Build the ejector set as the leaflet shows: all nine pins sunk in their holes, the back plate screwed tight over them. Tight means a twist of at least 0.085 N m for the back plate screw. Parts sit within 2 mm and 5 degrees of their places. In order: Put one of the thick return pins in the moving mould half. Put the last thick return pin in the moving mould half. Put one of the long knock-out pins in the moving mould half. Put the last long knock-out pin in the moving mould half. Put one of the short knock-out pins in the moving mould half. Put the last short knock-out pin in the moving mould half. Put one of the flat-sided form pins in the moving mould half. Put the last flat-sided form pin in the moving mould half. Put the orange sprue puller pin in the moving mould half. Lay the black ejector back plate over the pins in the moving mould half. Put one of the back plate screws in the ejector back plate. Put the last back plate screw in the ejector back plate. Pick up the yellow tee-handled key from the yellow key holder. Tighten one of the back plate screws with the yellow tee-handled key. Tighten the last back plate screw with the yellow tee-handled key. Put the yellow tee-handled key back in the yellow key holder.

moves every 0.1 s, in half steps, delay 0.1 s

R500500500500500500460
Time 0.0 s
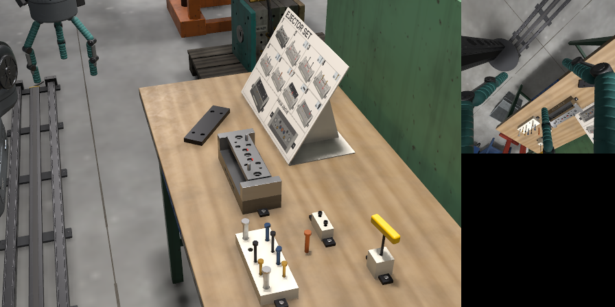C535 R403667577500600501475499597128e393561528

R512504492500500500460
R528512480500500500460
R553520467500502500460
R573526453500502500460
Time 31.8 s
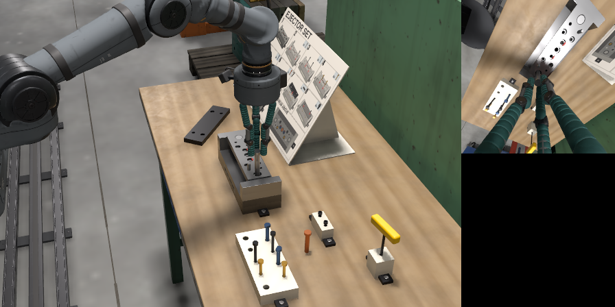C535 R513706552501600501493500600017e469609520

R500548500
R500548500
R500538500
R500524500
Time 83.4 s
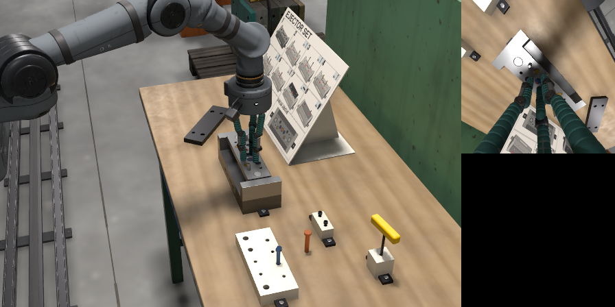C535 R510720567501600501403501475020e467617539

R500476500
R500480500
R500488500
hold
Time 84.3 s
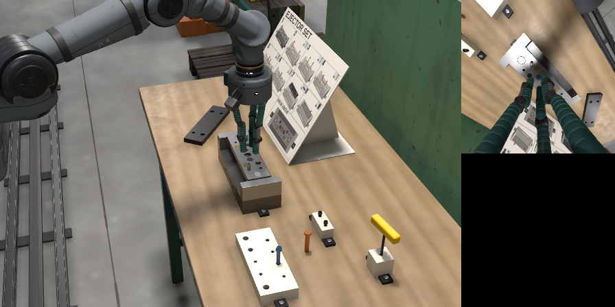C535 R510712566501600501403501475020e466611538

R513482410500496500500
R518494392500494500500e515476423
R520500391501494502500
R518500392501494502500
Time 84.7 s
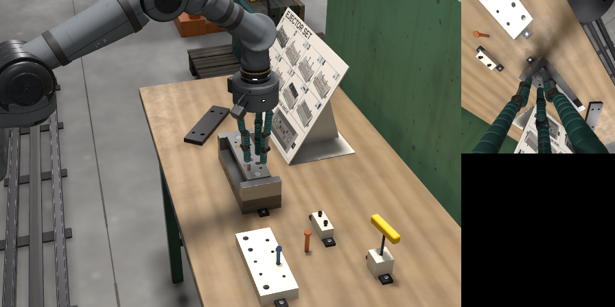C535 R513708546501600501404501471028e468603526

R517500395500494500500
R517500393498494501500
R518500392498494501500
R518500392500494500500
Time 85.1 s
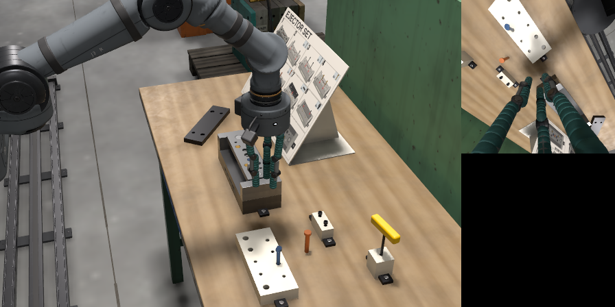C535 R517708526501600501405501467028e471601509

R518500392500496500500
R517502395500496500500
R516508402500494500500
R512530426500494500500
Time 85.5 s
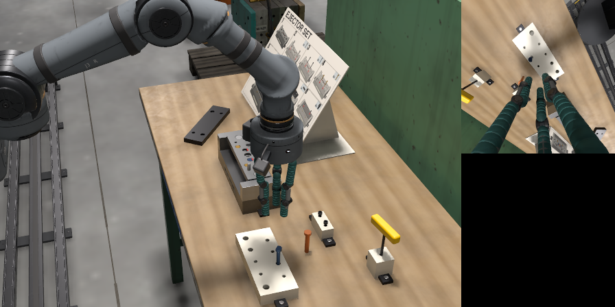C535 R522709499501600501407501463028e473601494

R508548455
R504550480498498501500
R503538497
R501522502
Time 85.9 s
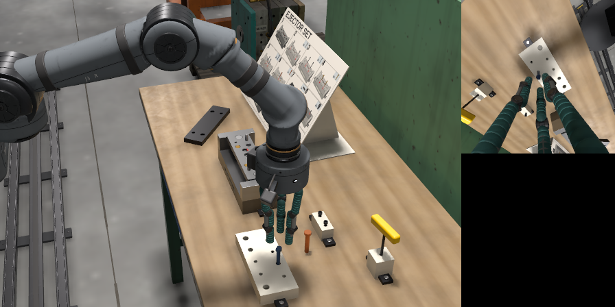C535 R523718491500600501408500460028e476608486

hold
R500502500
hold
R500500500
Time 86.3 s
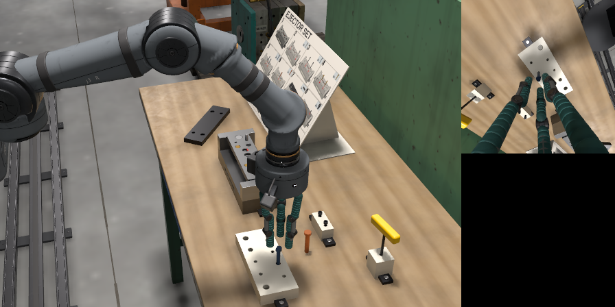C535 R523720491500600501408501460028e476610487

hold
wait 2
R498506501500488500500
R499514503500476500500
R499518503500476500500
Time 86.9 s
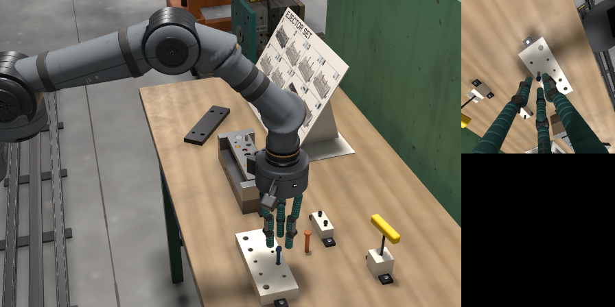C535 R523720491501600500410501457028e476610487

R499516503500480500500
R498516501
R500516500500496500482
hold
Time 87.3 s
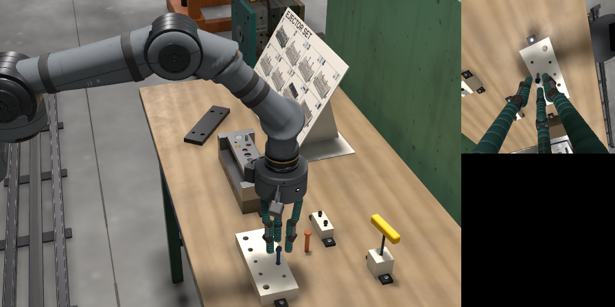C535 R523724491500600500417500445028e477613487

hold
hold
R500500500
hold
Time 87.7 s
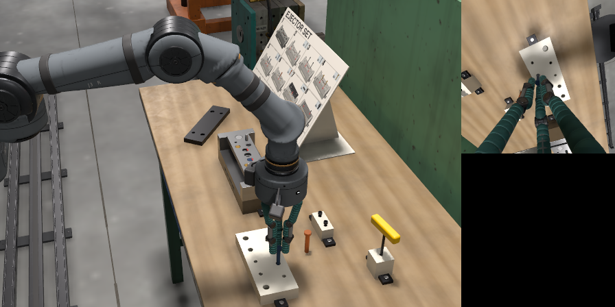C535 R523725491500600500417500444013e477614487

R500496500500500500496
R500476500
R500452500
R500428500500504500500
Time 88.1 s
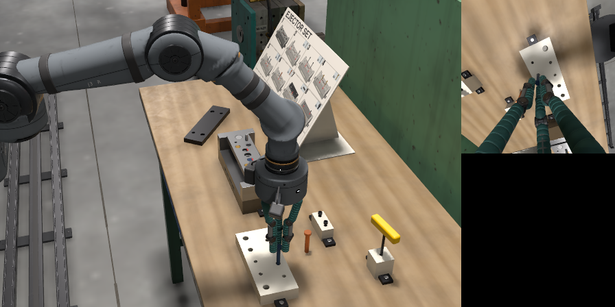C535 R523723491500600500417501444013e477612487

R501414502500512500500
R500410504500530500500
R498420510501548502500
R493440532501556502500
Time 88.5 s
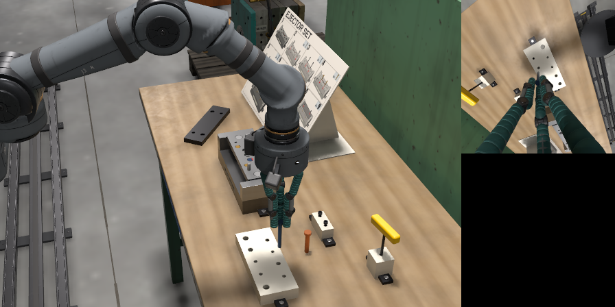C535 R523705491502600501411502454013e473600487

R489458558499556503500
R486478575499556503500
R486494579498556501500
R484500580500556500500
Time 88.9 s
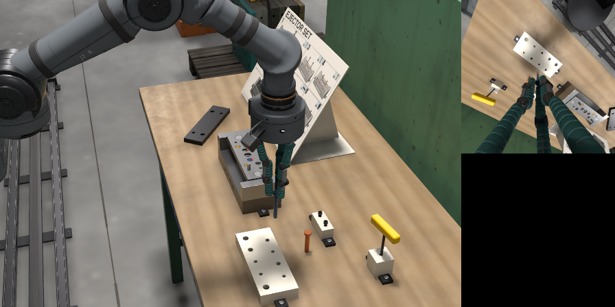C535 R521696502501600501400501495013e470593494

R484500580500556500500
R486500579502556499500
R487500581502556499500
R485500582500556500500
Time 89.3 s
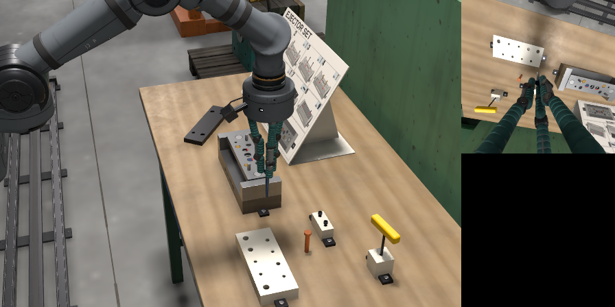C535 R517696520501600500407501537013e468592506

R484500580500556500500
R486500579500556500500
R486500579502556499500
R486500579502556499500
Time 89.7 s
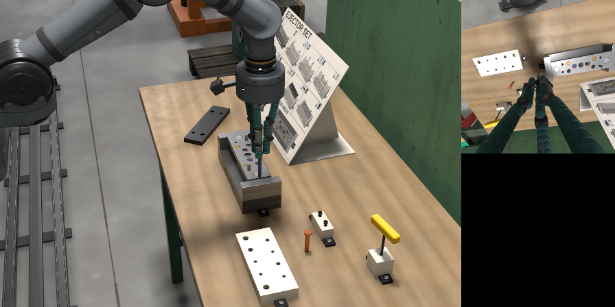C535 R514696536501600500428500569013e466593519

R485500582502556499500
R485500582500556500500
R485500582500556500500
R487500581499556498500
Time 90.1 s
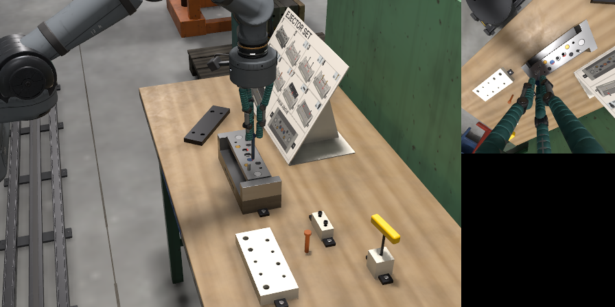C535 R511696556501600501468499595013e464596531

R486502579499556498500
R487510572502554499500
R487518563502548499500
R493526538502532499500
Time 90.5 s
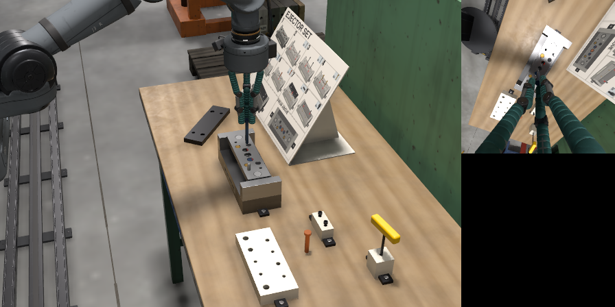C535 R508696571501600500505500600013e461601543

R499530516502518499500
R502520504
R500508500
hold
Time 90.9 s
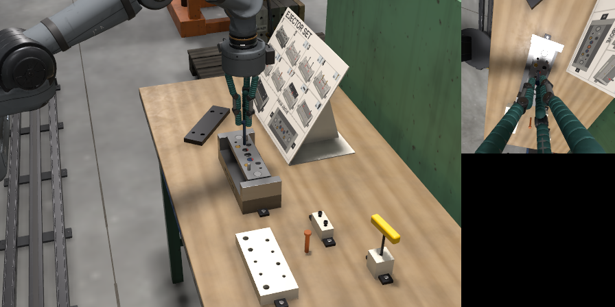C535 R506702578501600501526499596013e461606547

hold
R500500500498500501500
hold
hold
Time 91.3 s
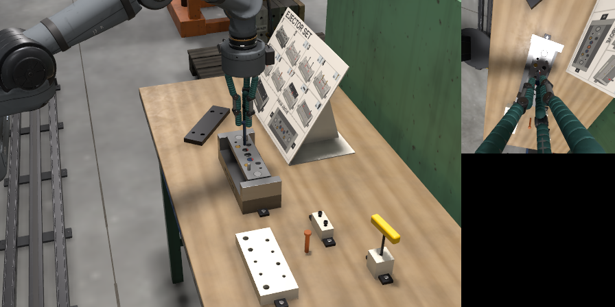C535 R506702578501600501526499597013e461606547

R501510497
R499522494
R500526496
R500524500
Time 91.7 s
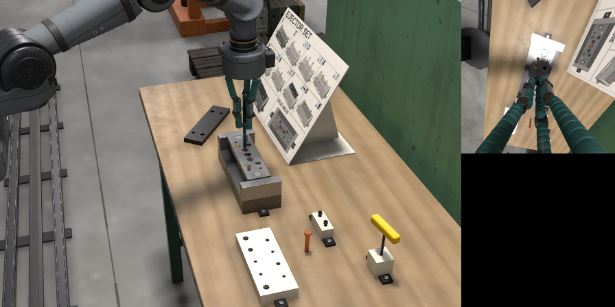C535 R506704578501600500526499597013e462608547

R501530502
R500540500
R500546500
R500546500
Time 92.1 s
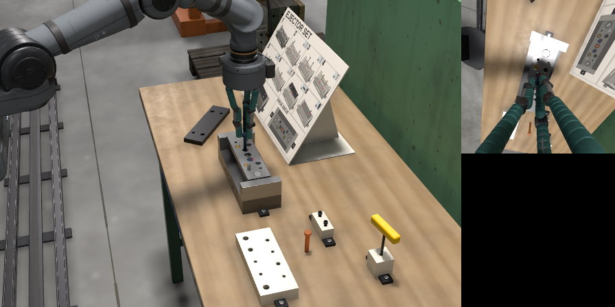C535 R507710578501600500526500597013e463612547

R499538498
R499526498
R499512498
hold
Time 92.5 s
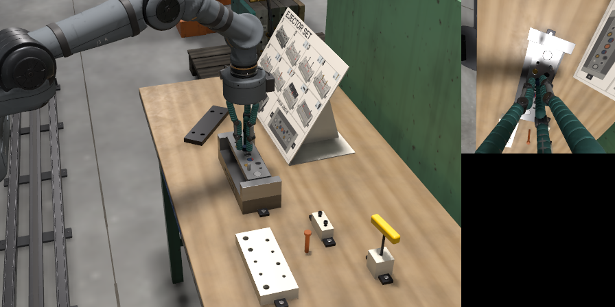C535 R507720578501600501526499597013e463618548

hold
R497500499500502500510
R497500499500502500507
R500500500500500500500
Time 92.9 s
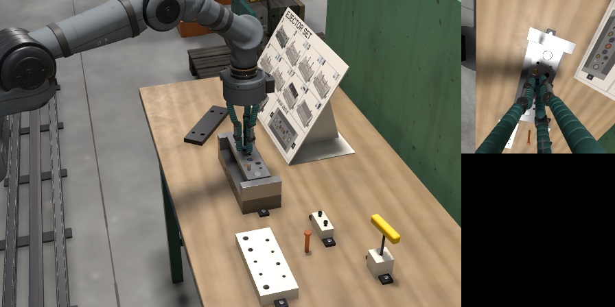C535 R507720578501600501527499596014e464618548

hold
R500494500
R500482500
R500476500
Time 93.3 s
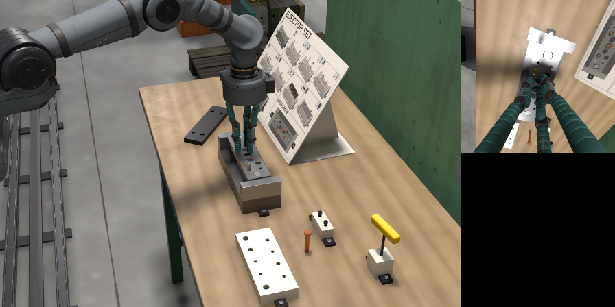C535 R506720578501600501527499596020e463617548

R500476500
R500484500
R500492500
R500498500
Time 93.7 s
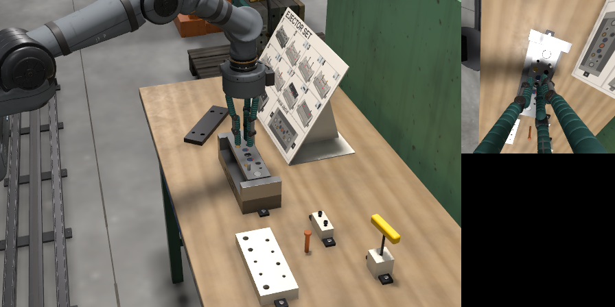C535 R507715578501600501527499596020e463614548

hold
hold
hold
R502482495
R508464483500500500510
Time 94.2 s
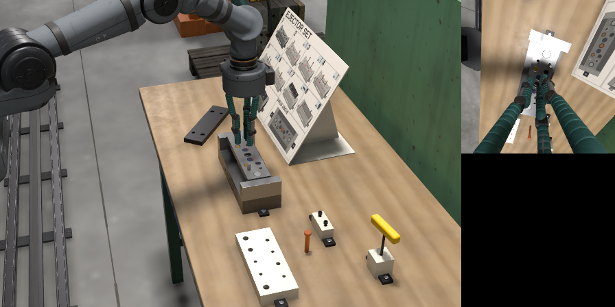C535 R506714578501600501527499596020e463614548

R522466452
R533482423500500500500
R541494408
R543498407501500497500
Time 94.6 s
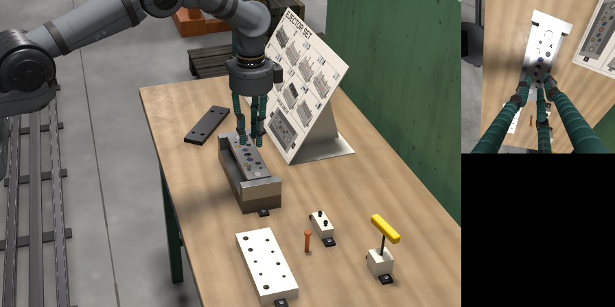C535 R512708565501600501526499596030e465608541

R542500410
R539500409499502498500
R539500409499502498500
R541500408
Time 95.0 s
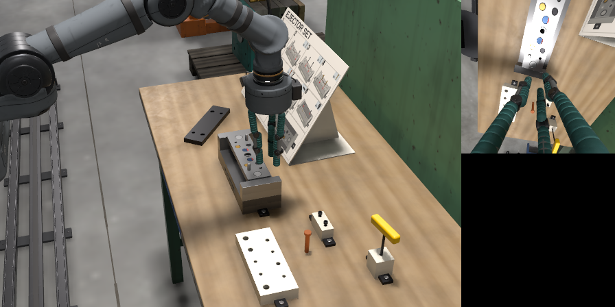C535 R521708545503600501527498596030e470606527

R543500407
R543500407501500497500
R541500408
R540502411499502498500
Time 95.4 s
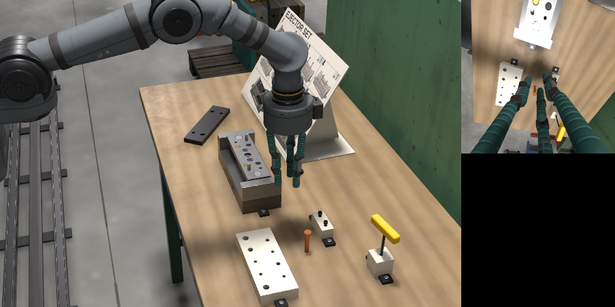C535 R530708527504600501527498596030e475609514

R537516419499502498500
R533534429500500496500
R520550458
R509558485
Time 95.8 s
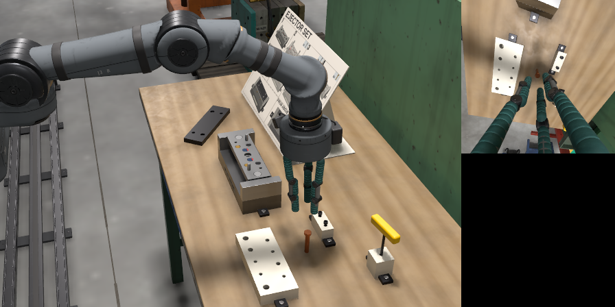C535 R538713507506600501528497596030e479618502

R503550501
R502536504
R503518501
R502506499
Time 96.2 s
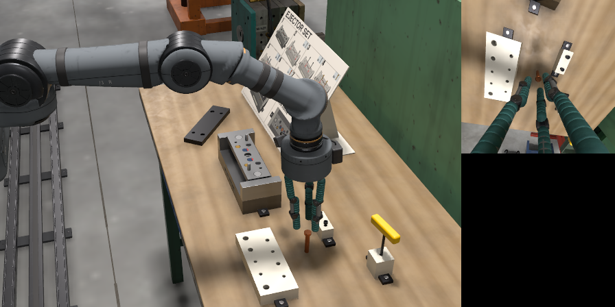C535 R539723507506600501527497596030e480627501

R500502500
hold
hold
hold
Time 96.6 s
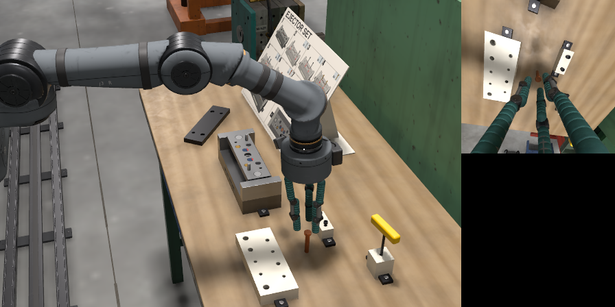C535 R539723507507600501527497596030e480627501

R502514499
R504526498
R504528498
R503520501
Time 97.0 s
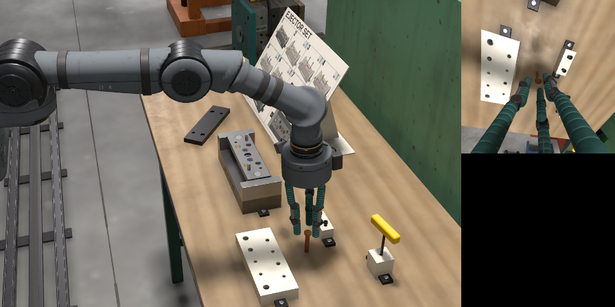C535 R539727507506600501527497596030e480631501

R501510502
R500504500
hold
R502500499499502498482
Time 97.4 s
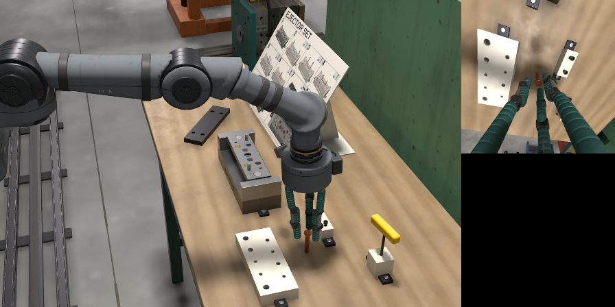C535 R539729507507600501527497596030e479635501

hold
R498500501500500500500
hold
R500500500
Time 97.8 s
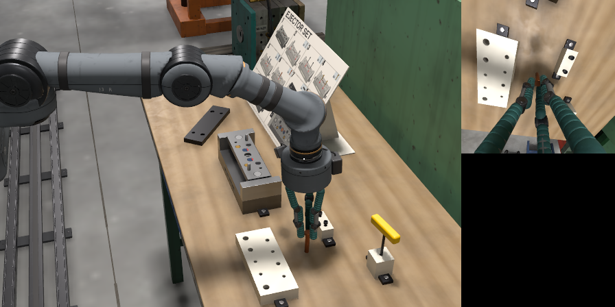C535 R539729507507600501528497596016e480634501

hold
R500496500500500500495
R500476500
R500448500
R500418500
